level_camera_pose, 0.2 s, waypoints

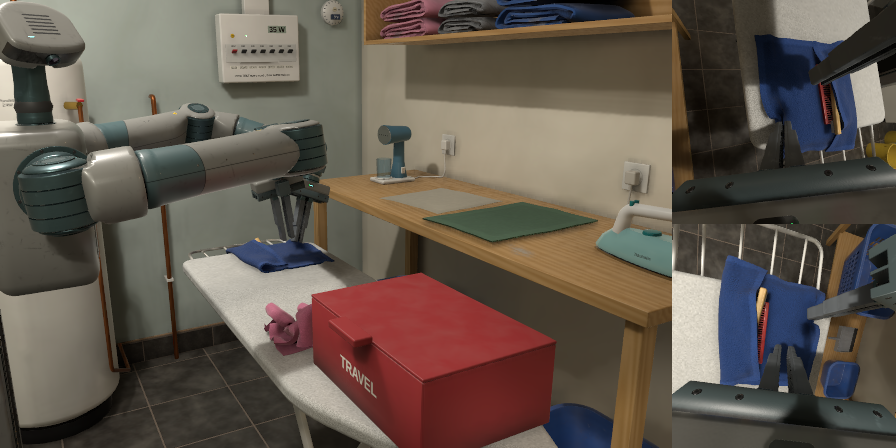R -136 427 1521, 12 98 15, 87 -18 45, 12. L -116 467 1621, -19 90 -39, -83 -36 -43, 4. Base. Camera 1369, 0 25 97, 100 2 0
R466607630512598515587482545012 L471617655481590461417464457004 B500500500

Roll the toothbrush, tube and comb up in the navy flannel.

R463608633511599511588485545001 L471617655480590460418463458002
